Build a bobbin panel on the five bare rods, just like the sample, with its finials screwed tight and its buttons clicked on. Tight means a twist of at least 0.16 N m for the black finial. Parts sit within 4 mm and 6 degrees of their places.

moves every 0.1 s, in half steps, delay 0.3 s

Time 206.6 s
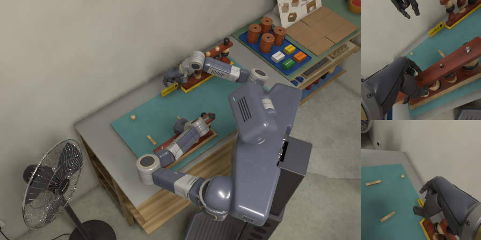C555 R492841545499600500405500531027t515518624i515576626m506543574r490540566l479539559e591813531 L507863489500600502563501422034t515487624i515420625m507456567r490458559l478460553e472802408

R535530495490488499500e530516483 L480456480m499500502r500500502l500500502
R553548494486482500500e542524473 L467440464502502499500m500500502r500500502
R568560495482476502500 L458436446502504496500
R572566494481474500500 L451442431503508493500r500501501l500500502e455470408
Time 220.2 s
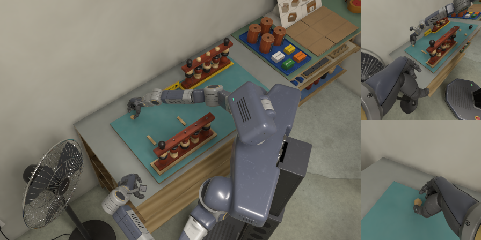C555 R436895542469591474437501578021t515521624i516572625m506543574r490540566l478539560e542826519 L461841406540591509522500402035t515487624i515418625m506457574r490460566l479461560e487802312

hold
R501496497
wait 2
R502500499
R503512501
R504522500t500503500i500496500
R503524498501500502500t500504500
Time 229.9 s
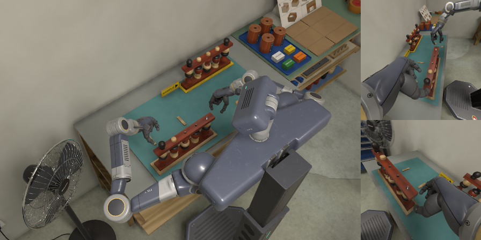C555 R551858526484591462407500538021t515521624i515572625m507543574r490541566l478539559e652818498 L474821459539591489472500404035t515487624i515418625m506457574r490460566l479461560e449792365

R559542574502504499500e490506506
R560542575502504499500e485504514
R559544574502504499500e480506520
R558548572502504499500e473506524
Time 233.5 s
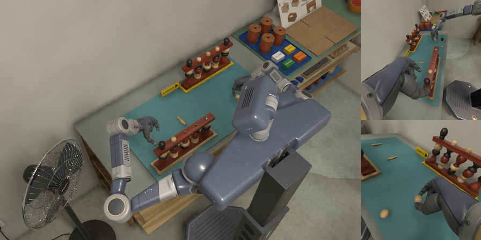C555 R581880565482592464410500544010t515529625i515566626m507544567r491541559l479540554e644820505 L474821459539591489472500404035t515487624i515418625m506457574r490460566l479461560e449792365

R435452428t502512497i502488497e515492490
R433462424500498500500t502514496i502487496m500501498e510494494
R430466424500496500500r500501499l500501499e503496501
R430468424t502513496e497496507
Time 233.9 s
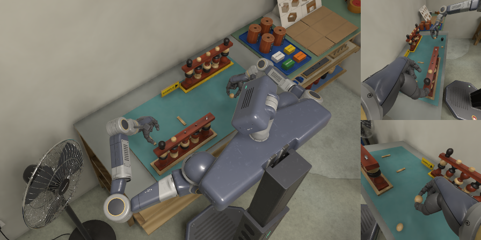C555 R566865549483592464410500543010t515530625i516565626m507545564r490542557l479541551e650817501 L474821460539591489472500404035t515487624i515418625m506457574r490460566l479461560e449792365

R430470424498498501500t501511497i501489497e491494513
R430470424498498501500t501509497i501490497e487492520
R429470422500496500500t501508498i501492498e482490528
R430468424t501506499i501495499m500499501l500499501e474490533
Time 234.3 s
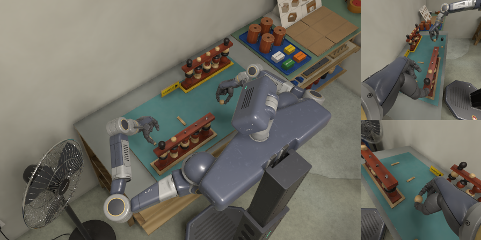C555 R551858533484592463409501541011t516530624i515565625m507545563r490543556l478542551e650815502 L474821460539591489472500404035t515487624i515418625m506457574r490460566l479461560e449792365

R430470424500498500500m500499502r500500501e464492537
R430474424498498501500r500500502l501499502e455494541
R433480424498496501500m499500502e449496542
R437486431e442500539
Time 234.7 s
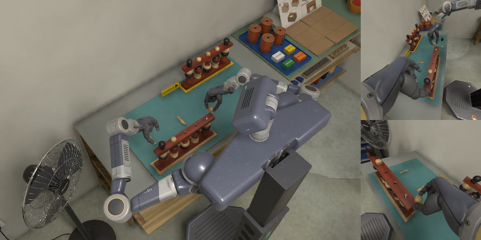C555 R537853518485592463408501539011t516529625i515566626m507545564r490543556l478541551e644813510 L474821460539591489472500404035t515487624i515418625m506457574r490460566l479461560e449792365

R454496446e452506526
R471508466501500502500
R489512486
R500512496
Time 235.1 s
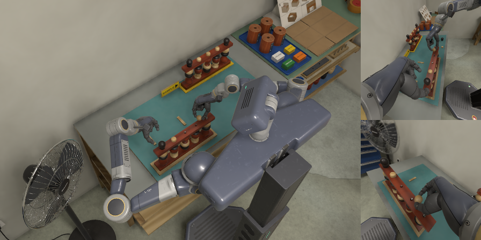C555 R523850503486592462407501537011t516529625i515566626m506544565r490543558l479541553e633813518 L474821459539591489472500404035t515487624i515418625m506457574r490460566l479461560e449792365

hold
hold
hold
hold
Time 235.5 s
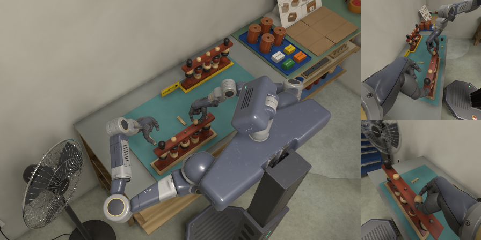C555 R521852501485592463407500537011t516529625i515566626m506544565r490543558l479541553e631815517 L474821459539591489472500404035t515487624i515418625m506457574r490460566l479461560e449792365

hold
hold
R504500500
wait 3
R502508499
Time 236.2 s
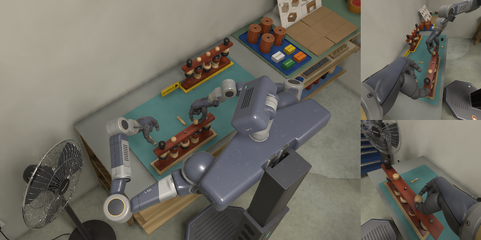C555 R522852502485592463407500537011t516529625i515566626m506544565r490543558l479541553e632815517 L474821459539591489472500404035t515487624i515418625m506457574r490460566l479461560e449792365

R503516498
R503516498
R503514498
R503514498
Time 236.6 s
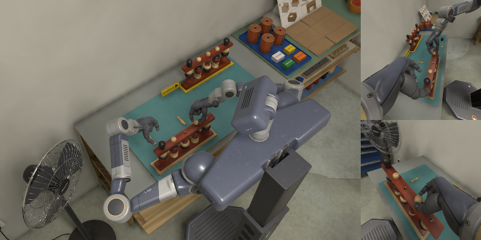C555 R522854501485592463407500537011t516529625i515566626m506544565r490543558l479541553e632816517 L474821459539591489472500404035t515487624i515418625m506457574r490460566l479461560e449792365

R503512498t501504499i500495499
R502508499t500501500i500498500
R502504499t500499500i500501500
R502502499t499498500i500502500
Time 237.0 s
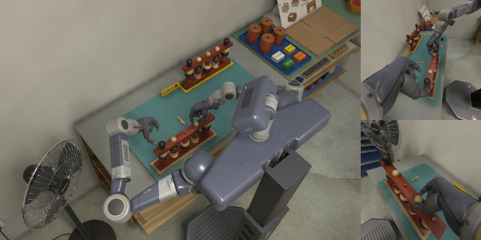C555 R522857501485592463407500537011t516529625i515566626m506544565r490543558l479541553e633817515 L474821459539591489472500404035t515487624i515418625m506457574r490460566l479461560e449792365

Rt500497500i500503500
Rt500496500i500504500
Rt500496500i500503500m500500502r500499502l500500502
Rt499497500i500501500l500498503
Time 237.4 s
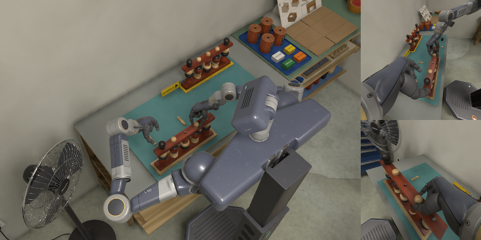C555 R522858501485592463407500537015t516527625i515568626m506545566r490543558l479541553e632818515 L474821459539591489472500404035t515487624i515418625m506457574r490460566l479461560e449792365

Rt499499500i500499500m500500506r500497504l501498503
R508484502500498500500t499498500i500501500m500499505r500498504l501498503
R516464506500496500500m500499505
R537458521500492500500m500500503r500500502l500500502
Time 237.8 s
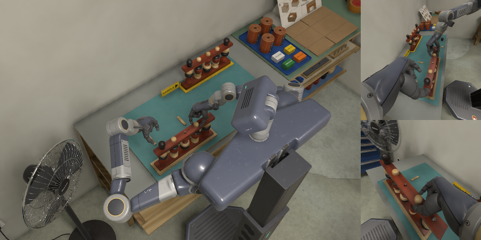C555 R522858501486592463407500537019t515523625i515571626m506544570r490540562l479539556e632818515 L474821459539591489472500404035t515487624i515418625m506457574r490460566l479461560e449792365

R563462538498484501500m500500502r500500502
R578478548498480501500
R583500549500478500500r500500502l500500501e549490469
R582522547500478500500e539500468
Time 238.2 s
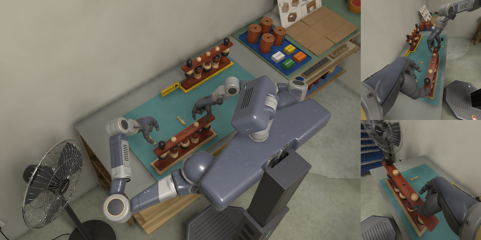C555 R530850506488592462405500530021t515522625i515572626m506543573r490540564l479538558e639812514 L474821459539591489472500404035t515487624i515418625m506457574r490460566l479461560e449792365

R580534546500478500500
R576542544500478500500l500501501
R573548544500478500500
R573552544500478500500e500508493
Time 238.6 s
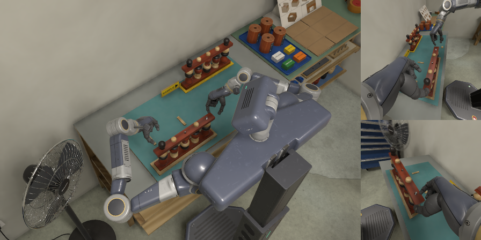C555 R548854517494591460401500515021t515522625i515572626m506543574r490540566l479538559e649813506 L474821459539591489472500404035t515487624i515418625m506457574r490460566l479461560e449792365

R572554542502478499500e496504500
R569558541502478499500e492506505
R568560540500480500500e485508510
R565562539502480499500e483506514
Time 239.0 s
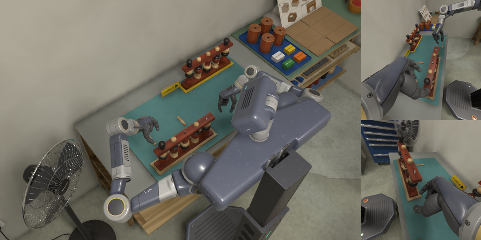C555 R566867528501591459400500496021t515522625i515572626m506543574r490540566l478539560e650815503 L474821460539591489472500404035t515487624i515418625m506457574r490460566l479461560e449792365

R561566537502480499500
R555568531502484499500
R544570524502488499500
R529560515500492500500
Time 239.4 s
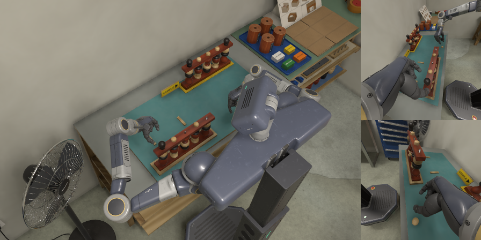C555 R579880536507591459401500483021t515522625i515572626m506543574r490540566l478539560e646818505 L474821460539591489472500404035t515487624i515418625m506457574r490460566l479461560e449792365

R513542506
R503528501502498499500
R502516499e493498507
R501506497
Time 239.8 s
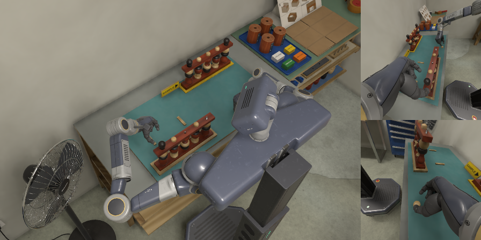C555 R586893540509591459403499477021t515522625i515572626m506543574r490540566l478539560e640822507 L474821460539591489472500404035t515487624i515418625m506457574r490460566l479461560e449792365

hold
R499500498
hold
hold
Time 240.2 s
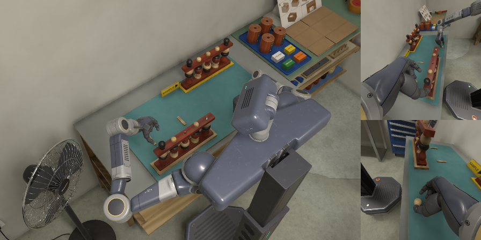C555 R586895540509591460403500476021t515522625i515572626m506543574r490540566l478539560e639821508 L474821460539591489472500404035t515487624i515418625m506457574r490460566l479461560e449792365

R502498499
R502502499
R502512499
R501522497t500506500i500493500
R501524497
R499518498t500506499i500493499
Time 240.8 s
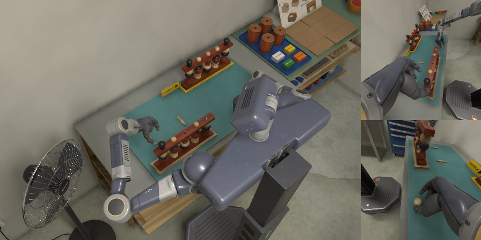C555 R586897540509591460403500476021t515522625i515572626m506543574r490540566l478539560e639822508 L474821460539591489472500404035t515487624i515418625m506457574r490460566l479461560e449792365

R500510500t500506499i500493499
R502506499t500502500i500494500
Rt499503499i500496499r500501499l500500499
Rt499509498i501491497m500500498r500500498l500500498
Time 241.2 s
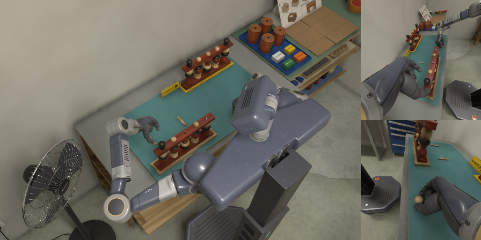C555 R586901540509591460403500477012t516528624i515565626m506543574r490540566l478539560e636824508 L474821460539591489472500404035t515487624i515418625m506457574r490460566l479461560e449792365

Rt500514496i502488495m500500497r500500497l501500497
Ri502488496m500500497r500500497
Rm500500497r500500497l501501497
Rm500500497r500500497
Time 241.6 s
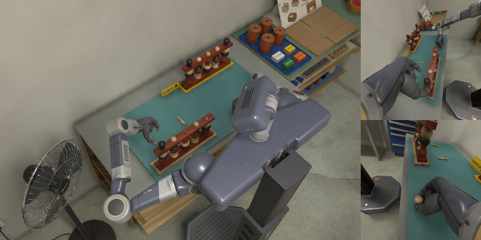C555 R586901541509591460403500477010t516528624i515563625m506544572r490540564l479539558e636824508 L474821459539591489472500404035t515487624i515418625m506457574r490460566l479461560e449792365

Rm500500497r500500497l500500498
R501486497m500500497r500500497l500500498
R501460497
R501428497i502488497m500500497r500501497l500501498e532470498
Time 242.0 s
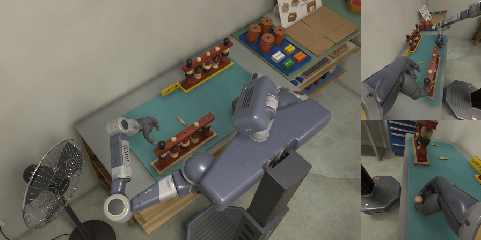C555 R586901540510591460403500476010t516528624i515563625m506544568r490540560l479540555e636824509 L474821459539591489472500404035t515487624i515418625m506457574r490460566l479461560e449792365

R501404497e538460500
R498394494m500500497l500501498e535460499
R492392491500502500500m500501498r499501499e531460499
R479396485500504500500e523464502
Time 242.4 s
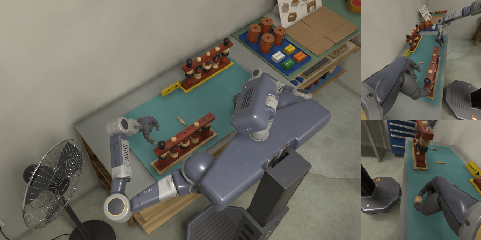C555 R586884540510591461403500476010t515529624i516564625m506544565r491541557l479541552e643818508 L474821460539591489472500404035t515487624i515418625m506457574r490460566l479461560e449792365

R463402476498506501500e519470500
R449416464498508501500i501487496r500502499e513476501
R434432457500510500500
R424450449500512500500
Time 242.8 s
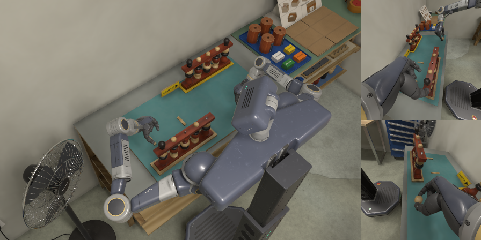C555 R581864537509591460402500479010t515529624i516564625m506545563r490541557l478541551e649810507 L474821460539591489472500404035t515487624i515418625m506457574r490460566l479461560e449792365

R417466444498514501500e491502508
R413480442498516501500e484504512
R413486442498516501500e477506517
R410490441500516500500e472504523
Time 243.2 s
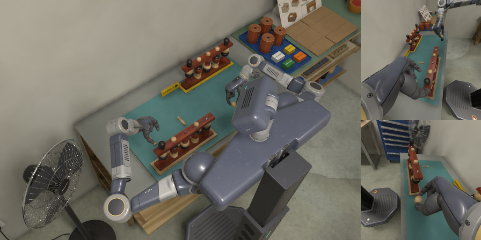C555 R564852527505591460401500488010t515529624i515564625m506545563r490543556l478541551e649808508 L474821459539591489472500404035t515487624i515418625m506457574r490460566l479461560e449792365

R412492440500516500500e466500529
R412490440501514502500e461498532
R413490442501514502500e450496537
R413492442498516501500e439494539
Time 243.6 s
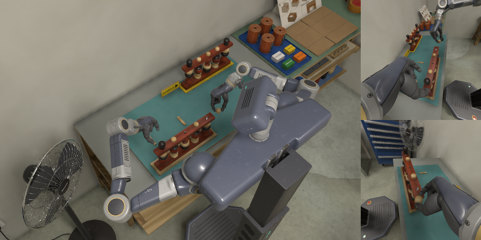C555 R542850512500591459400501501010t515529624i515564625m506545563r490543556l478541551e643809513 L474821460539591489472500404035t515487624i515418625m506457574r490460566l479461560e449792365

R413494442498516501500e430492540
R413496442501516502500e422492538
R417502444501514502500e416496532
R433508455500512500500e426502521
